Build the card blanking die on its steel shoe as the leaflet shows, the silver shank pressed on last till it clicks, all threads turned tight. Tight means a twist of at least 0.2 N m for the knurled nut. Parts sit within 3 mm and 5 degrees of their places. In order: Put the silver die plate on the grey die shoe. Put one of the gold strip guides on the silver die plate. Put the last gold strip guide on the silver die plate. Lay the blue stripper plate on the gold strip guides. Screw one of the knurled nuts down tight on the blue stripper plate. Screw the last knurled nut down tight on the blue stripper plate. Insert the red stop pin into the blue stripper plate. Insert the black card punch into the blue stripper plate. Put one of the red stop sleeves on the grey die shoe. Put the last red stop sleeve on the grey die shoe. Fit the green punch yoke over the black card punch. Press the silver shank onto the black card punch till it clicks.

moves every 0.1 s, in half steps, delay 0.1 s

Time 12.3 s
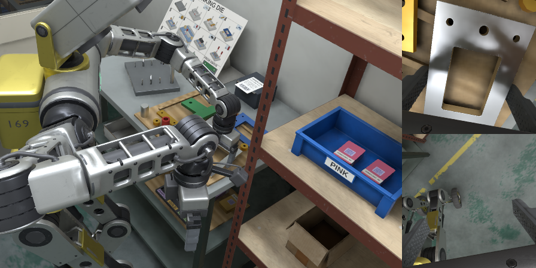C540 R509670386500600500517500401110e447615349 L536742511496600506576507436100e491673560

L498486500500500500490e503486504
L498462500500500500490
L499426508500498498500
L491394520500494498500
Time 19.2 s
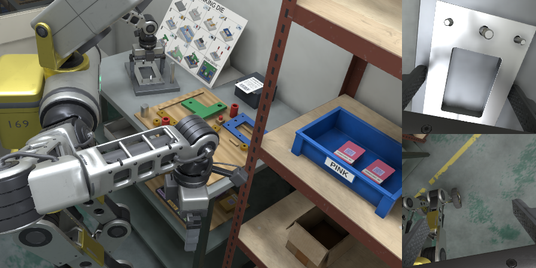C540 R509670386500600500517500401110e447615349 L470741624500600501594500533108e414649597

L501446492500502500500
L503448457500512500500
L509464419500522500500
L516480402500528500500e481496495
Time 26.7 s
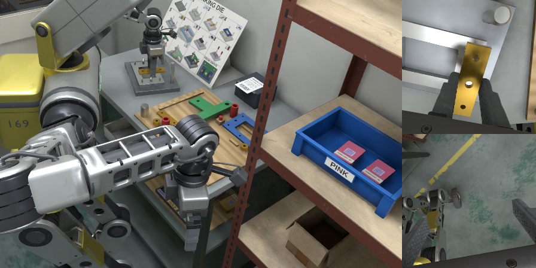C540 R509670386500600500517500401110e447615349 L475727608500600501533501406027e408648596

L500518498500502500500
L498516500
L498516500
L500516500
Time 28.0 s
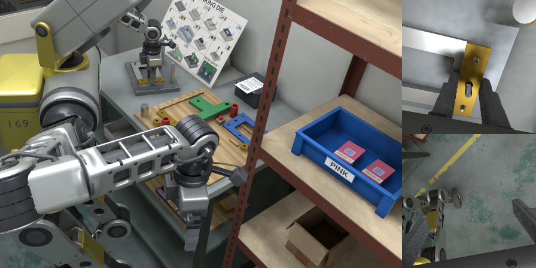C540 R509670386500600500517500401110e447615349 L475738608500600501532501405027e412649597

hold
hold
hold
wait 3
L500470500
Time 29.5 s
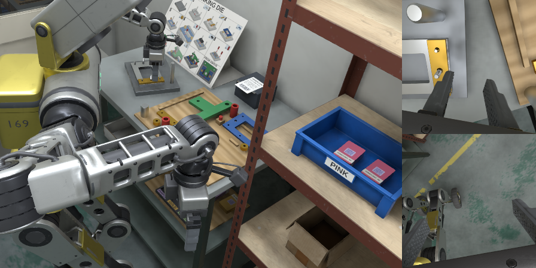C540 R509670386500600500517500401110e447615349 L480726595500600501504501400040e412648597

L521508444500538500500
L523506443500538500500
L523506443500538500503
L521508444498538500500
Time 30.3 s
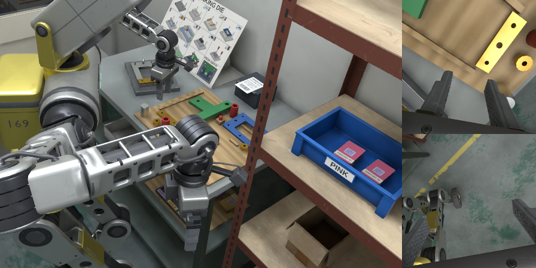C540 R509670386500600500517500401110e447615349 L490729571500600501449500414043e427653599

L520512452500532500500
L516518463500526500500
L510526472498520502500
L506528485
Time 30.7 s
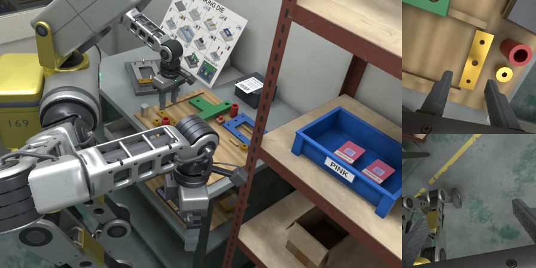C540 R509670386500600500517500401110e447614349 L494732560500600501430500429043e436656598

L501526494
L500516500500500498500
hold
hold
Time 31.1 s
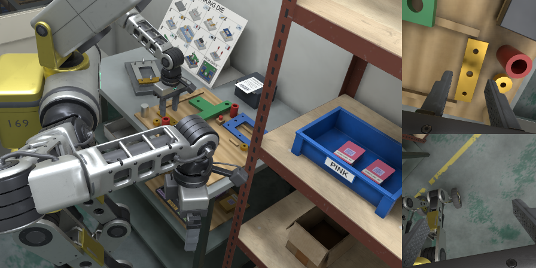C540 R509670386500600500517500401110e447614349 L495737558500600500426500432043e439658598

hold
L500516500
L500530498
L500532498
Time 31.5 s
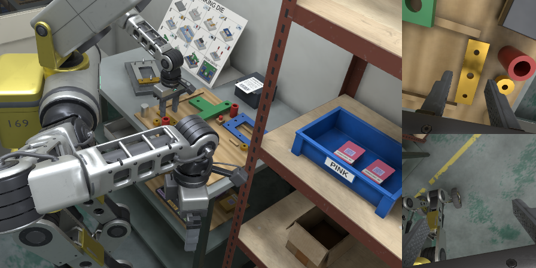C540 R509670386500600500517500401110e447614349 L494739558500600500426500432043e440658598

L502524500
L500514500
hold
hold
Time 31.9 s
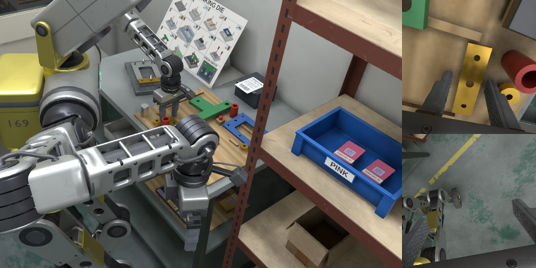C540 R509670386500600500517500401110e447614349 L495743558500600500426500432043e441660597

hold
L500500500500500500460
L500500500500500500460
L500500500500500500468
hold
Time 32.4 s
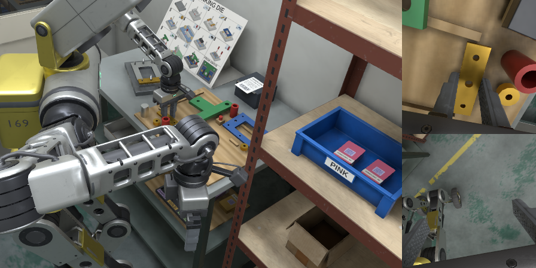C540 R509670386500600500517500401110e447614349 L495743558500600500426500432027e441660597

L500486502
L501460504
L495436517500494500500
L486422539500484500500
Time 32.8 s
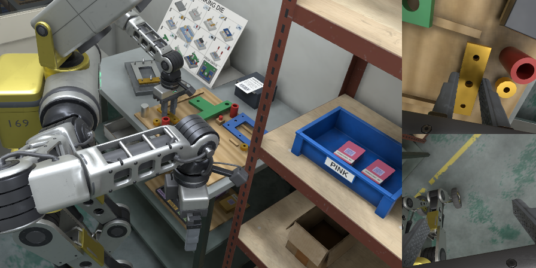C540 R509670386500600500517500401110e447614349 L495738559500600500427500432027e440659598

L476428563500474500500
L469450580500466500500
L466472589500462500500
L467486593500462500500
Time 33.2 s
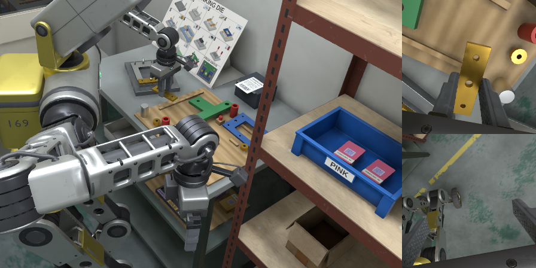C540 R509670386500600500517500401110e447614349 L489725573500600500443500418027e426652599

L467492595500462502500
L465494593502462502500e452492494
L465494593502462500500e456498493
L465492593500462500500
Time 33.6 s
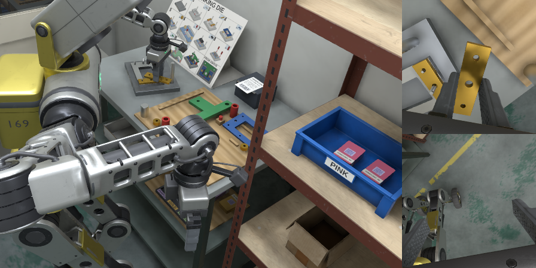C540 R509670386500600500517500401110e447615349 L481723594499600500469500405027e414649597

L465492593500462500500
L465494591502462500500
L467492591502462500500
L467492593502462500500
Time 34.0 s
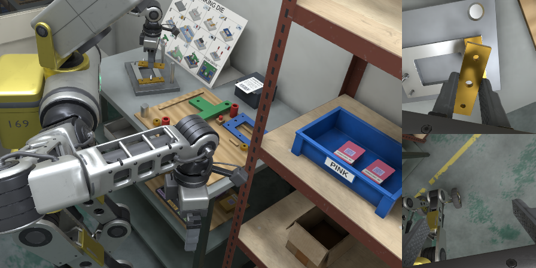C540 R509670386500600500517500401110e447615349 L474722614500600500497500400027e407648596

L468494588500464500500
L469498582500466500500
L473506571502470502500
L479514556502476502500
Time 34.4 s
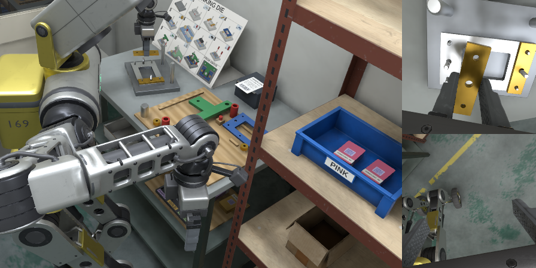C540 R509670386500600500517500401110e447615349 L467721633500600500524500403027e407648596

L486520537502486500500
L494524515
L499518504500498500500
L500508500
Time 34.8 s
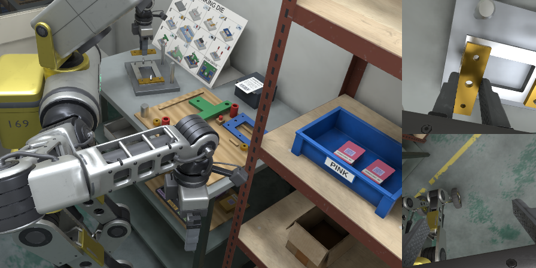C540 R509670386500600500517500401110e447615349 L464726639500600501533501405027e410648597

hold
hold
L502508498
L502518498500502500500
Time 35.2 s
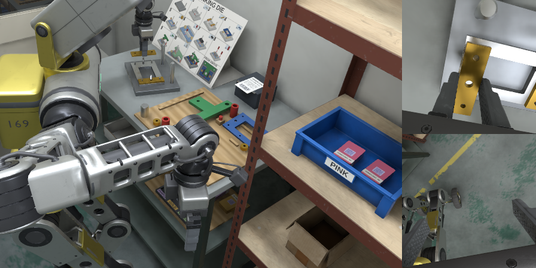C540 R509670386500600500517500401110e447615349 L464727639500600500533500406027e411649597

L502518500
L500514500
L500514500
L500516500
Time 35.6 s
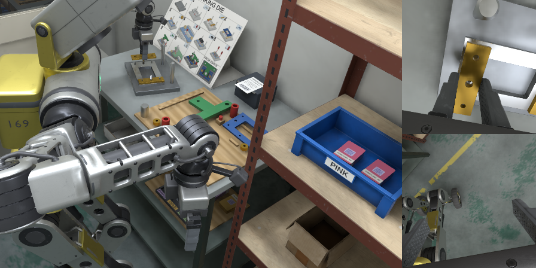C540 R509670386500600500517500401110e447615349 L465731639500600500532500405027e412649597

L500522500
L500528500
L500526500
L500518498
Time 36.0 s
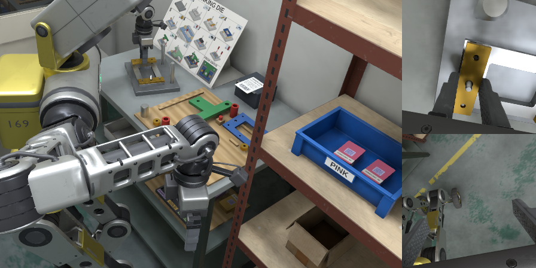C540 R509670386500600500517500401110e447615349 L465736639500600500532500405027e414650597

L500510498
hold
hold
L500502500500500498513
hold
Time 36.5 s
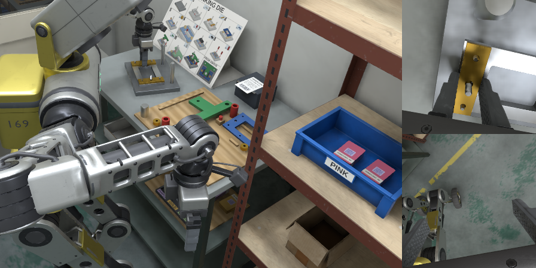C540 R509670386500600500517500401110e447615349 L464738639500600500532500405027e415650598

hold
hold
L500500500
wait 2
L500470500
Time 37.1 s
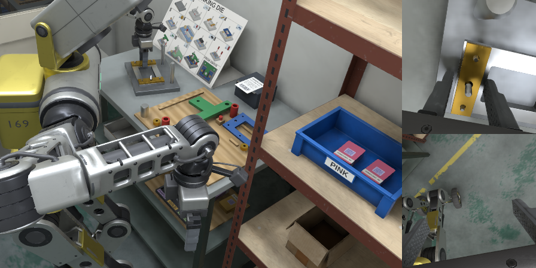C540 R509670386500600500517500401110e447615349 L464738639500600500532500405040e415650598

L503442495500498500500
L517436479502488500500
L532446458502478500500e479498495
L543468442500472498500e490502500
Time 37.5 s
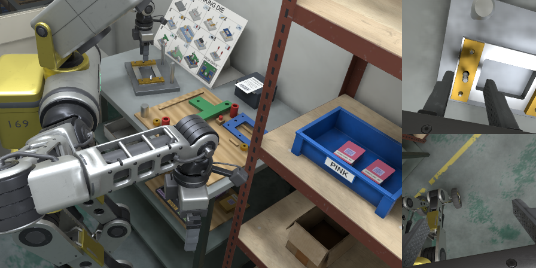C540 R509670386500600500517500401110e447615349 L466729637501600501536500407040e411648597

L550488433500466498500e502504502
L553500428500464498500
L555502428502464498500
L555502428502464498500
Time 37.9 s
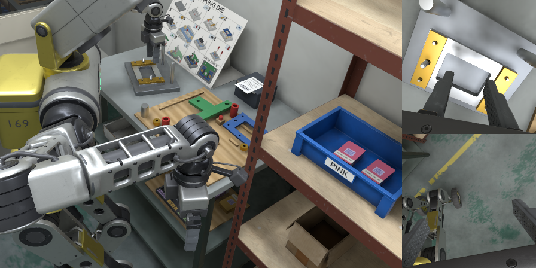C540 R509670386500600500517500401110e447615349 L478724621502600502559500420040e412649597

L553502428499462496500
L553502428499462496500
L553502428499464496500
L555504430499464496500
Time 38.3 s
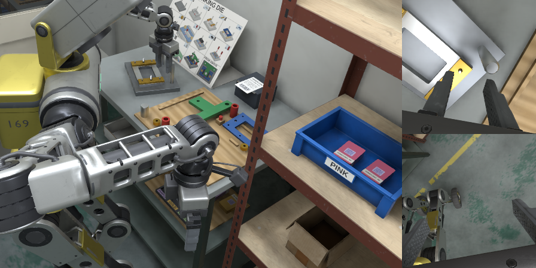C540 R509670386500600500517500401110e447615349 L490725606504600503579499439040e419651598

L556504432500462498505
L558502434500462498500
L560502435499464496508
L562502437499464496500
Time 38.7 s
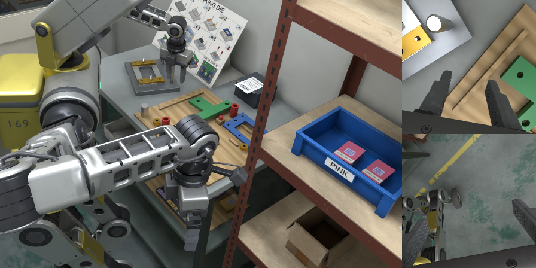C540 R509670386500600500517500401110e447615349 L502725591505600504593497463050e432654599

L567502438499462496507e572506494
L569502442499462494500e577508487
L572500445499464494510e574508484
L572504445499464496500
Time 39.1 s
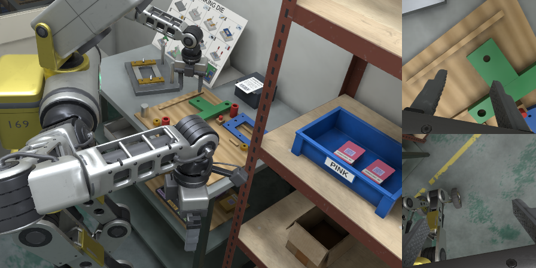C540 R509670386500600500517500401110e447615349 L515725579506600506599495486057e444655597

L576502447499464496510
L579502448499464494500
L579502448499464494510
L577502449499464494500
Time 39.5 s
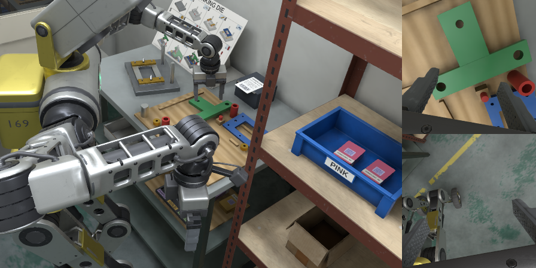C540 R509670386500600500517500401110e447614349 L531726568508599507599492513077e462658591

L577502449499464494510
L577502451499464494500
L577502451499466494508
L573504453497468494500
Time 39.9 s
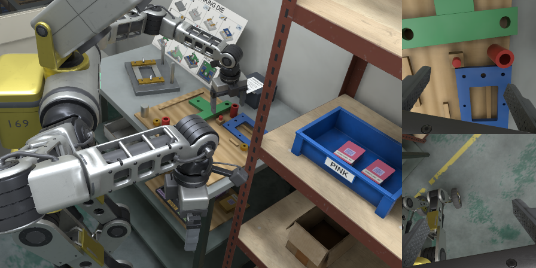C540 R509670386500600500517500401110e447614349 L548727557509599508591488540097e478661580

L566508457497470494505e556504436
L553516465499476496500
L540522475499482496500
L520528488
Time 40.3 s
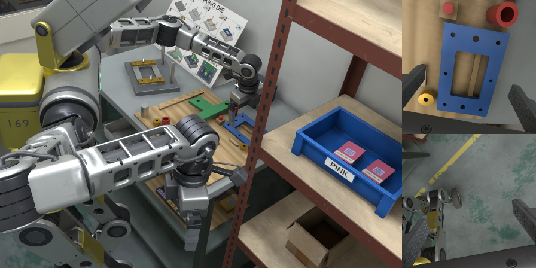C540 R509670386500600500517500401110e447614349 L563728547510599509579487559110e490663566

L506524497
L500514500
hold
L500500500
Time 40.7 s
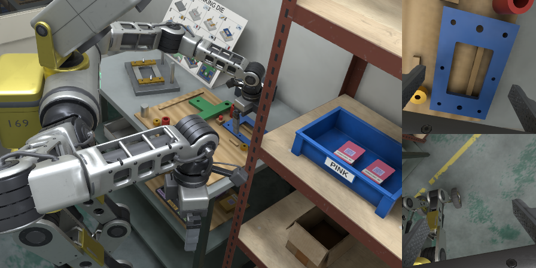C540 R509670386500600500517500401110e447614349 L565733546511599509577486562110e492665562

hold
hold
hold
L502514500
